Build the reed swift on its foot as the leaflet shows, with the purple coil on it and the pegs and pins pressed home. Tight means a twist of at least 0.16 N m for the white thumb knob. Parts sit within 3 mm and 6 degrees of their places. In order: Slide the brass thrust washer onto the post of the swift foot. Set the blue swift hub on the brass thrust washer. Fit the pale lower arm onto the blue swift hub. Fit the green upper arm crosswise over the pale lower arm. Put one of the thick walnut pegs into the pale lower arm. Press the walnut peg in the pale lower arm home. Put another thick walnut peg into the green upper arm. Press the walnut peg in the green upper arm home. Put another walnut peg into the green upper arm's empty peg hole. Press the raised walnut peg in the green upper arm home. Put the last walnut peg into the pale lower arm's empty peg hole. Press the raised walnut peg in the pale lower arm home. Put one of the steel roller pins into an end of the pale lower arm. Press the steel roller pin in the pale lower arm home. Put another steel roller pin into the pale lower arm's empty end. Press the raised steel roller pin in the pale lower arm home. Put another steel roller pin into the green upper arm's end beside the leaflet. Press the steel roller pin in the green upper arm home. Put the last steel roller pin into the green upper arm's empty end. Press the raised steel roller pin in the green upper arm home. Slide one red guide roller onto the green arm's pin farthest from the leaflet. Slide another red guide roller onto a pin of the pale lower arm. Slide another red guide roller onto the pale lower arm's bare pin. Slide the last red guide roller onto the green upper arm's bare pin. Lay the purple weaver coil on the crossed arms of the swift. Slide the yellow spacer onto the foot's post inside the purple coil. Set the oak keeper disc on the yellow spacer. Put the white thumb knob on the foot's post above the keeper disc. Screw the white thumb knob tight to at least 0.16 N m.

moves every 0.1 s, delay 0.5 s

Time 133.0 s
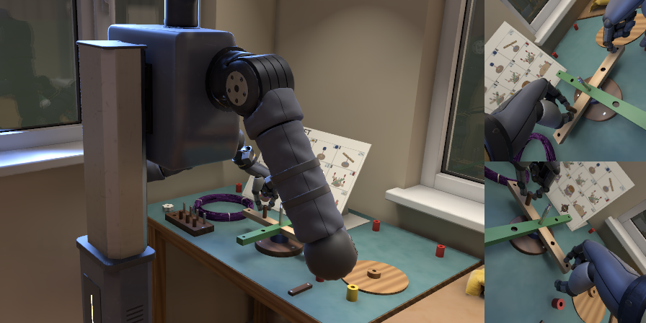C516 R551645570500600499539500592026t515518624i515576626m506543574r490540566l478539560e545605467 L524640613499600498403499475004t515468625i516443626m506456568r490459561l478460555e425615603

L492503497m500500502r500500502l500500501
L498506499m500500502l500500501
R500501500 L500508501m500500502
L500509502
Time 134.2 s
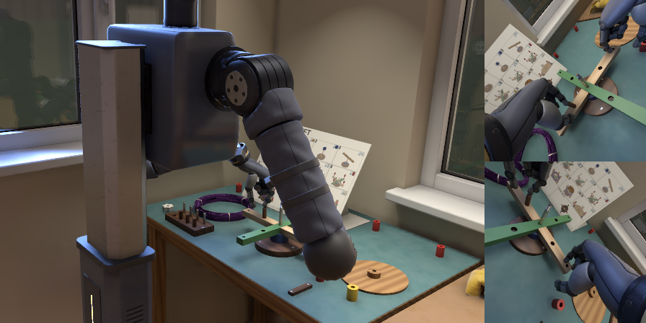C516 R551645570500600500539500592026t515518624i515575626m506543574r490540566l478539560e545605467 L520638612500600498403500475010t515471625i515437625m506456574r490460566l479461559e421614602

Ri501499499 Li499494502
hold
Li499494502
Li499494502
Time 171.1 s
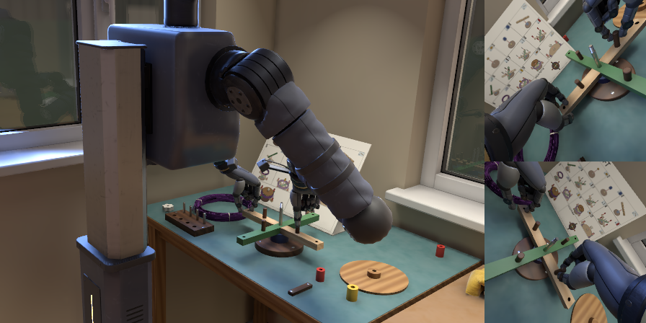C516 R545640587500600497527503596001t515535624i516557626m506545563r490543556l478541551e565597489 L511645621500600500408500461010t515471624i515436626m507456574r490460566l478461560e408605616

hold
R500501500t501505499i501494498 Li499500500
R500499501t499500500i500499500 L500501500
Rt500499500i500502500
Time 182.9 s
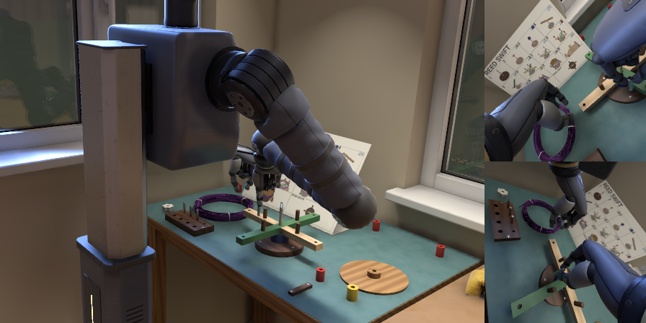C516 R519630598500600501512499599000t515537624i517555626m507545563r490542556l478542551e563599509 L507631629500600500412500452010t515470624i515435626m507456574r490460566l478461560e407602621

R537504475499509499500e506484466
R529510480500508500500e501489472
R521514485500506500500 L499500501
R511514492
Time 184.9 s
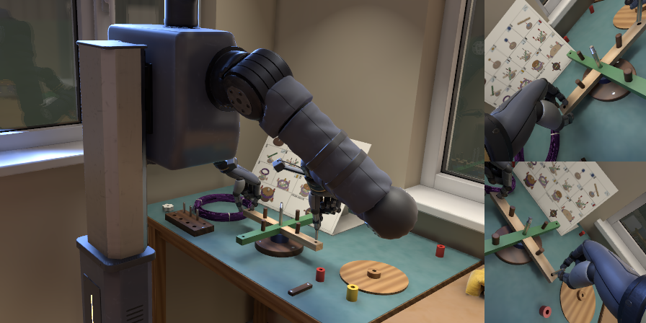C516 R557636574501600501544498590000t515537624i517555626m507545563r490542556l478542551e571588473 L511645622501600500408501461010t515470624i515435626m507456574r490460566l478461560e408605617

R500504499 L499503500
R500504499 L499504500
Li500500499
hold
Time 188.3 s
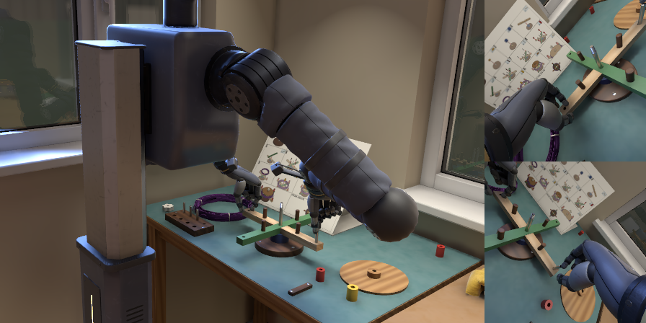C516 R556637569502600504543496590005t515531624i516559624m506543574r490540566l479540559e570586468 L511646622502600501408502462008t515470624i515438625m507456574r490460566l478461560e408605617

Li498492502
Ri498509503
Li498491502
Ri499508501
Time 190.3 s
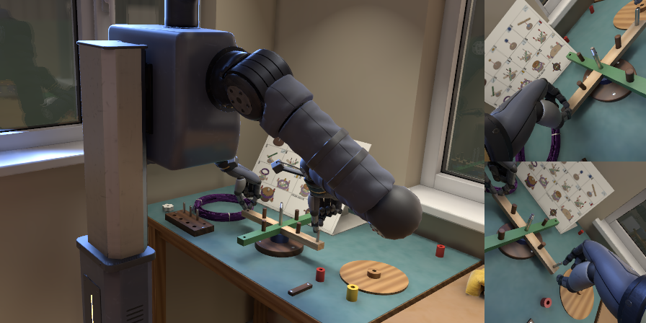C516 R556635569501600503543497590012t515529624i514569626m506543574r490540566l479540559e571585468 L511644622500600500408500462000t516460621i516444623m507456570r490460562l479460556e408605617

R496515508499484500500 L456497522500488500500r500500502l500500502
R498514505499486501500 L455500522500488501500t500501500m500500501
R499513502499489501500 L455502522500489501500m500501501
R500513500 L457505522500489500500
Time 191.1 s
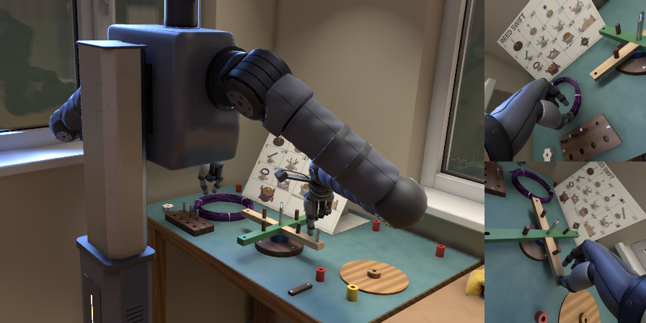C516 R552641575500600500505500600010t515529624i515564625m506543574r490540566l479540559e575583475 L480637636500600500422500437007t515468624i515438626m506456573r490460566l479461559e382586617

L496513502500498500500
L500508500
hold
hold
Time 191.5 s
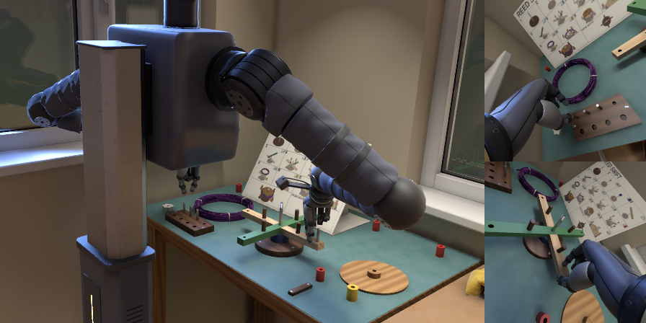C516 R551645575500600500502500600010t515529624i515564625m506543574r490540566l479540559e575584475 L464641644500600500432500427007t515469624i515438626m506457574r490460566l479461560e371575610

hold
hold
L500504500
L500508500
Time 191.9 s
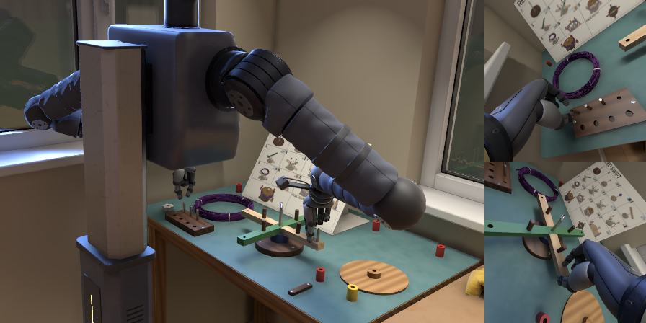C516 R552645575500600500502500600010t515529624i515564625m506543574r490540566l479540559e575584475 L462645645500600500434500425007t515469624i515438626m506456574r490460566l479461560e370576606

L500512500
L500515499
L499514500
L499510499
L500505500
hold
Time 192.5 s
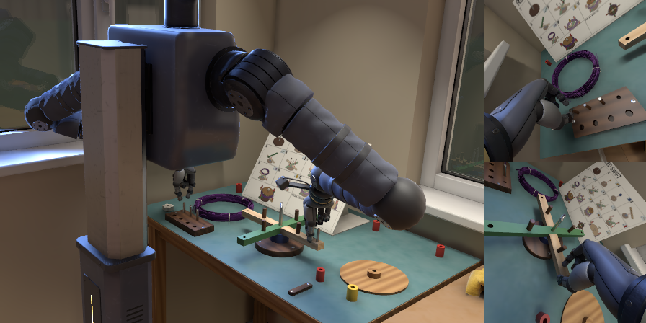C516 R552645575500600500502500600010t515529624i515564625m506543574r490540566l479540559e575584475 L462646645500600500434500425007t515469624i515438626m506456574r490460566l479461560e370577606

hold
hold
Lt500495500i500506500
hold
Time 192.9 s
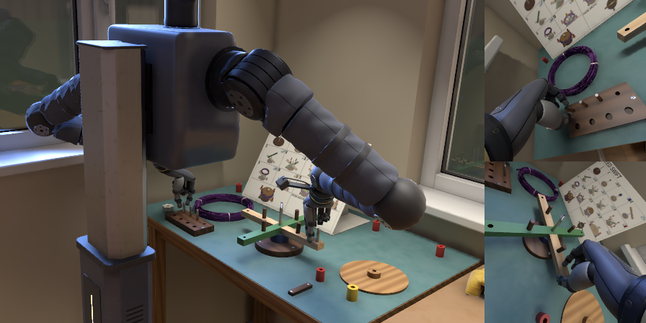C516 R552645575500600500502500600010t515529624i515564625m506543574r490540566l479540559e575584475 L462652645500600500434500425007t515469624i515438626m506456574r490460566l479461560e372580604

Lt500495500i501506500
Lt500495500i501507500
Lt500495500i501504500
Lt501496499i501505498
Lt501492497i502509496m500500497r500499498l500500498
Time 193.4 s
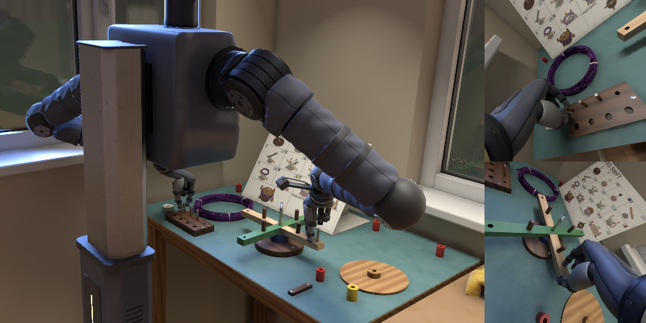C516 R552645575500600500502500600010t515529624i515564625m506543574r490540566l479540559e575584475 L462653645500600500434500425003t515467624i515440626m506456574r490460566l479461560e372580604

Lt501490496i502511495r500500497
Li501510496m500500497l501500497
Lt501489496i501511496m500500497r500500497
Lm500500497r500500497l501499498
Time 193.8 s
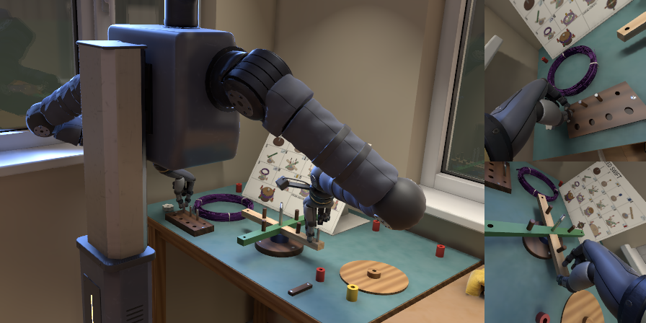C516 R552645575500600500502500600010t515529624i515564625m506543574r490540566l479540559e575584475 L462652645500600500434500425000t515463625i516444627m506456574r490460566l479461560e372580604

Li502511497m500500497r500500497l500500498
hold
L500497500m500500497r500500497l500500498
L500491499
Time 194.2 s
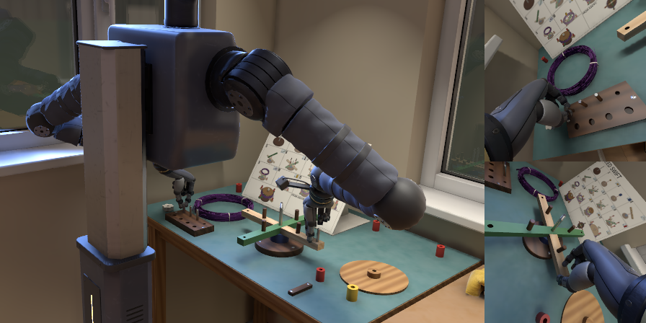C516 R552645575500600500502500600010t515529624i515564625m506543574r490540566l479540559e575584475 L462653645500600500434500425000t515463624i516445625m506456571r490460563l479461557e372580604

L502483499500501501500t502490497m500500497r500499498l500499498e497490510
L505475498500503501500e497486516
L515472493500506500500m500499497r499499498l500499498e502491519
L530473488500508500500e512503524
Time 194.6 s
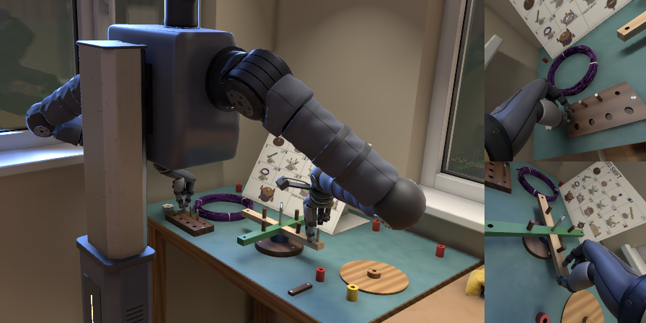C516 R552645575500600500502500600010t515529624i515564625m506543574r490540566l479540559e575584475 L462653645500600500434500425000t515463624i517445626m506456568r491460560l479460555e372580604

L541476484500510500500e524514528
L546480482500511500500t503489497r500498499l500499499
L548484481500511500500
L550487480499510500500
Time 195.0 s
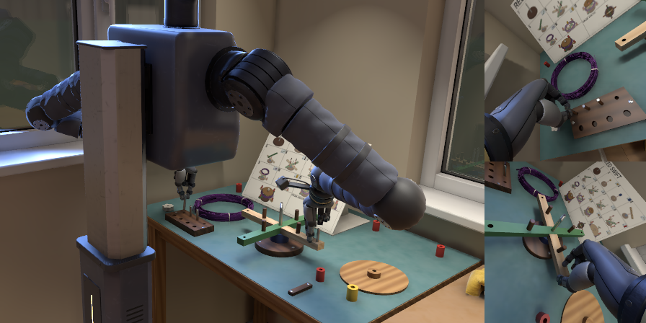C516 R552645575500600500502500600010t515529624i515564625m506543574r490540566l479540559e575584475 L464644644499600500432500427000t515463624i517445626m506456565r491459558l479459552e371576608

L550490480499510500500
L549493480500511499500
L544499482500510499500
L536504486500508499500
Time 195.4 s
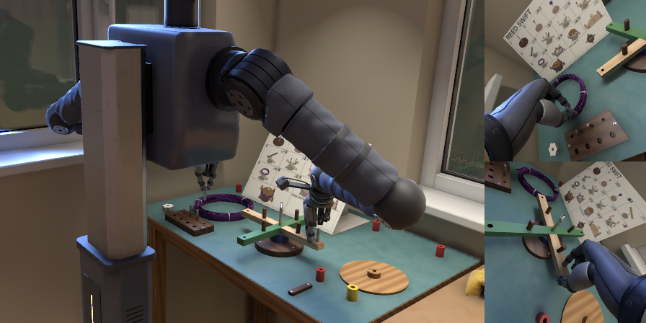C516 R552645575500600500502500600010t515529624i515564625m506543574r490540566l479540559e575584475 L482634637499600501421500438000t515463624i517445626m506455563r490458556l478458551e380582619

L524509491500505500500
L510512496500503500500
L502510499
L499505500
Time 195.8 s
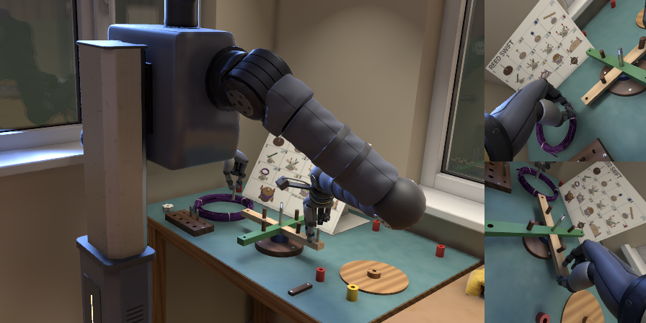C516 R552645575500600500502500600010t515529624i515564625m506543574r490540566l479540559e575584475 L501631630499600500414499450000t515463624i517445626m506455563r490457556l478458551e401597624

hold
hold
hold
hold
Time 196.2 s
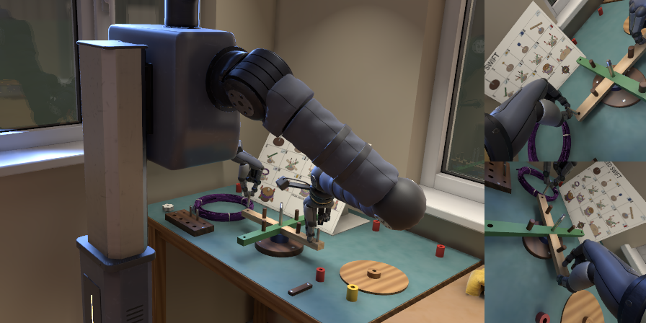C516 R552645575500600500502500600010t515529624i515564625m506543574r490540566l479540559e575584475 L513635626499600500409499458000t515463624i517445626m506455563r490457556l478458551e412603623

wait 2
R501500501 L499500500500500498500
R502501502 L499501500500500497500
L499502499500500497500
L499501500500500497500
L499501500500500497500
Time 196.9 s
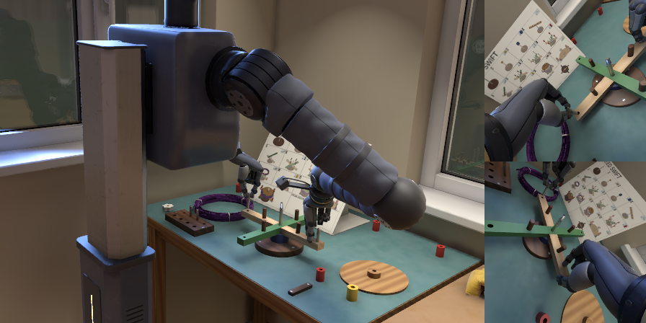C516 R552645575500600500502500600010t515529624i515564625m506543574r490540566l479540559e575584475 L512636626499600500409499458000t515463624i517445626m506455563r490457556l478458551e412603623

L498502500500500497500
L499502500500500497500
L499503499
R500501500 L500504500
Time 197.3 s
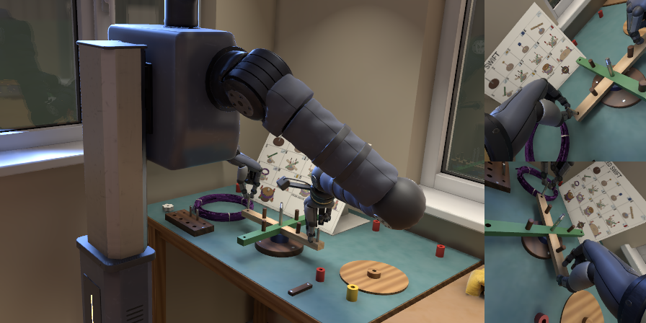C516 R552645576500600500502500600010t515529624i515564625m506543574r490540566l479540559e575584476 L512636626503600500409502458000t515463624i517445626m506455563r490457556l478458551e409603622

R501502500 L500503500
R501502500 L500502500
R500502499 L500503500
R500503499 L500504500
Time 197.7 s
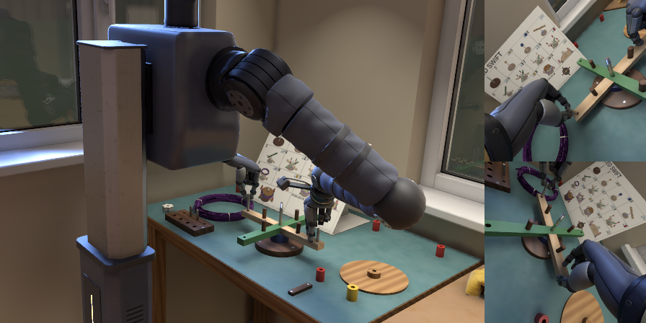C516 R552645576500600500502500600010t515529624i515564625m506543574r490540566l479540559e575584476 L512637626507600501409507458000t515463624i517445626m506455563r490457556l478458551e406602621

R500503499 L499504500
hold
R501503499 Lt503490497
hold
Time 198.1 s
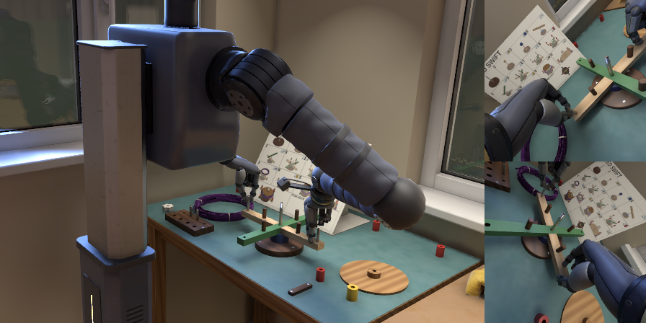C516 R552645576500600500502500600010t515529624i515564625m506543574r490540566l479540559e575584476 L512638626507600500410507458000t515463624i517445626m506455563r490457556l478458551e406602621

Ri499501500
hold
hold
hold
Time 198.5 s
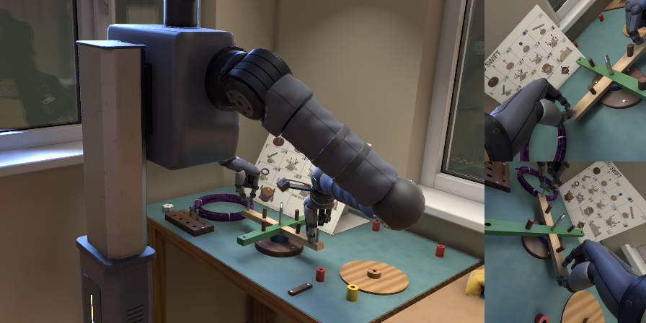C516 R552646576500600501502499600009t515529624i515564625m506543574r490540566l479540559e575584475 L512639625508600501410507458000t515463624i517445626m506455563r490457556l478458551e406602620

R500501500i499501501 L500500500t502495498i501506498
R500499500 L500499500t499500500i500501500
Lt500501500i500498500
L500498500t500502500i499497500
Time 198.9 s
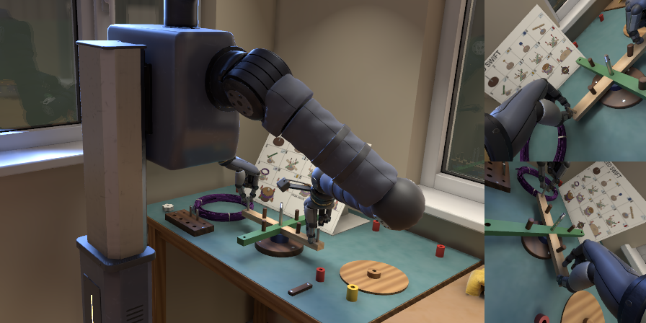C516 R552646576500600501502499600009t515529624i515564625m506543574r490540566l479540559e575584475 L512639626508600501410507458000t516463624i517445626m506455563r490457556l478458551e406602620

L500494500t501503500i500496500
L499490500t500506500i499493500m500500502r500501502l500501501
Ri500500499 L497487499t500504500i499495499m500503504r500502506l501503503
L494487498t499502500m500500505r500502506l500501504
L491491497m500502505r500501503l500501503
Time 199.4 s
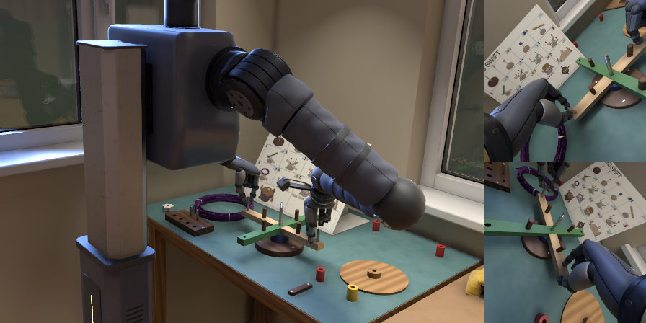C516 R552645576500600500502500600010t515529624i515564626m506543574r490540566l479540559e575584475 L512639625507600500410507458000t515464625i517444626m506455563r490457556l478458551e406602620

L490498496t500499500m500500507r500500504l501501505
L493503497r500500504
L498506499i500501500m500499504r500500504l501500504
R500501500 L501508500l500500502
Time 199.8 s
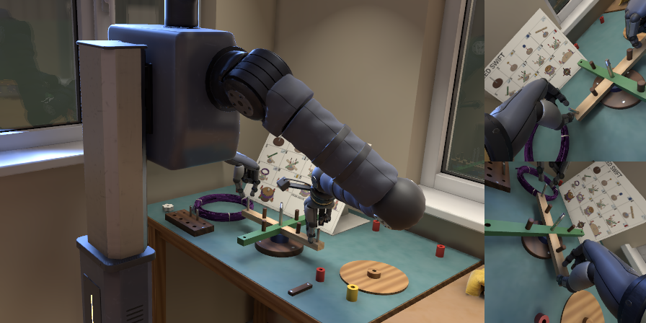C516 R552645576500600500502500600010t515529624i515564625m506543574r490540566l479540559e575584476 L511634625507600501410507458007t515469625i516438626m506457566r490459559l478460553e406601621

R501503500 L501509501
R501505499 L500509501
R501508498 L499510501
R502510498i500501501 L499511501
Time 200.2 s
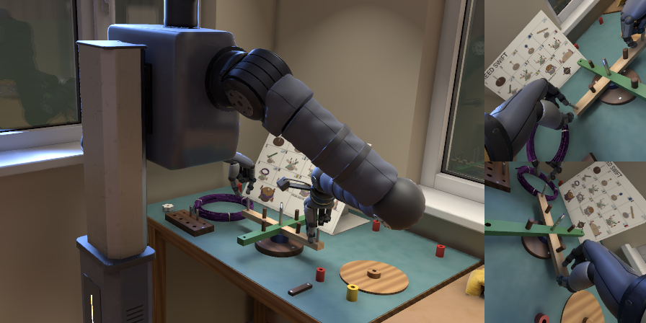C516 R552645576500600500502500600010t515529624i515564625m506543574r490540566l479540559e575584476 L507633624508600501410507458007t515469625i515437625m506457573r490460565l479461558e402600621

R502511498 L500511502i499498501
R502511497
Ri499504502 L499510501i499496502
hold
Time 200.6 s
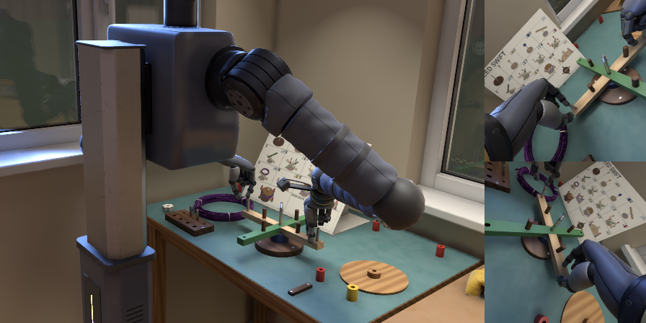C516 R552646576500600501502499600009t515529624i515563625m506543574r490540566l479540559e575584476 L508636624509600501410508458006t515469625i516439625m506457574r490460566l479461559e402600620

Ri499505502 Li499495502
Li499495501
Ri499506502 Li499494501
hold
